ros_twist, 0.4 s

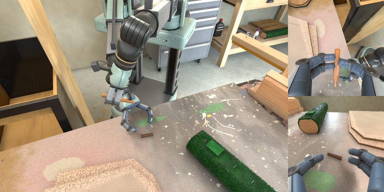R 668 296 46, 44 76 -47, 87 -49 2, 58, tips 0 -38 136, 12 37 137, -12 36 136. L 738 215 231, 13 -34 -93, -89 -46 4, 4, tips 0 12 129, 12 -9 131, -12 -9 131. Camera 1084 498 657, -65 -31 -69, -42 91 0

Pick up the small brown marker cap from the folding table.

right_twist: {linear: {x: -0.019, y: 0.011, z: -0.005}, angular: {x: -0.34, y: 0.11, z: -0.37}}
right_gripper: {position: 0.057}
right_thumb: {thumb_x: 0.000, thumb_y: 0.003, thumb_z: -0.002}
right_index: {index_x: 0.000, index_y: 0.000, index_z: 0.000}
right_middle: {middle_x: 0.000, middle_y: 0.000, middle_z: 0.000}
left_twist: {linear: {x: -0.025, y: 0.069, z: 0.059}, angular: {x: -0.12, y: 0.07, z: 0.25}}
left_gripper: {position: 0.000}
left_thumb: {thumb_x: 0.000, thumb_y: 0.000, thumb_z: 0.000}
left_index: {index_x: 0.000, index_y: 0.000, index_z: 0.000}
left_middle: {middle_x: 0.000, middle_y: 0.000, middle_z: 0.000}
